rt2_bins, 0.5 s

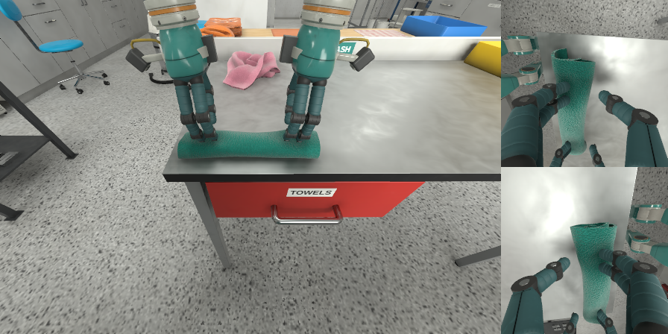R 465 -78 846, -7 10 -99, -100 0 7, 42, tips 0 -30 146, 12 29 146, -12 29 146. L 466 78 846, -7 -11 -99, 100 1 -7, 42, tips 0 30 145, 12 -29 147, -12 -29 147. Base. Head 0 48. Camera 187 0 1037, 67 0 -74, 0 -100 0

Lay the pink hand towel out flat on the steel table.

0 127 128 143 128 112 129 169 128 128 128 128 128 128 128 128 128 127 128 143 128 112 126 169 128 128 128 128 128 128 128 128 128 128 128 128 128 128
